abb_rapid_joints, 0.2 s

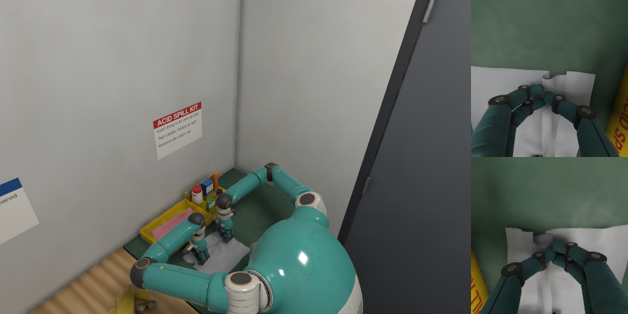R joints 90 54 -72 117 -100 86 83, 412 -109 15, -1 0 -100, -100 0 1, 0, tips 0 0 142, 12 12 144, -12 10 144. L joints 95 45 -75 110 -99 86 84, 424 56 15, -1 1 -100, 100 -2 -1, 0, tips 0 -1 143, 12 -17 145, -12 -13 145. Torso joints 420. Base. Camera -188 652 1117, 49 -68 -55, -80 -60 3
T_ROB_R: MoveAbsJ [90.4,54.5,-72.4,117.4,-99.5,85.9,83.0], vmax, fine, tool0;
T_ROB_R: g_MoveTo 0.0;
T_ROB_R: Set_thumb [0.0,-0.2,142.4];
T_ROB_R: Set_index [11.5,12.0,144.3];
T_ROB_R: Set_middle [-11.5,10.2,144.4];
T_ROB_L: MoveAbsJ [95.3,45.4,-75.3,110.2,-98.9,85.7,84.0], vmax, fine, tool0;
T_ROB_L: g_MoveTo 0.0;
T_ROB_L: Set_thumb [0.0,-0.5,142.5];
T_ROB_L: Set_index [11.5,-16.6,144.7];
T_ROB_L: Set_middle [-11.5,-13.0,144.7];
Set_torso [419.7];
Set_base [0.0,0.0,0.0];

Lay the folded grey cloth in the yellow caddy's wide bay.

T_ROB_R: MoveAbsJ [90.3,54.4,-72.5,117.4,-99.7,85.8,83.0], vmax, fine, tool0;
T_ROB_R: g_MoveTo 42.9;
T_ROB_R: Set_thumb [0.0,-33.2,145.4];
T_ROB_R: Set_index [11.5,32.0,146.3];
T_ROB_R: Set_middle [-11.5,29.2,146.4];
T_ROB_L: MoveAbsJ [95.2,45.4,-75.4,110.1,-99.1,85.6,84.1], vmax, fine, tool0;
T_ROB_L: g_MoveTo 45.0;
T_ROB_L: Set_thumb [0.0,33.5,145.5];
T_ROB_L: Set_index [11.5,-32.6,146.7];
T_ROB_L: Set_middle [-11.5,-32.0,146.8];
Set_base [-0.1,0.0,0.0];
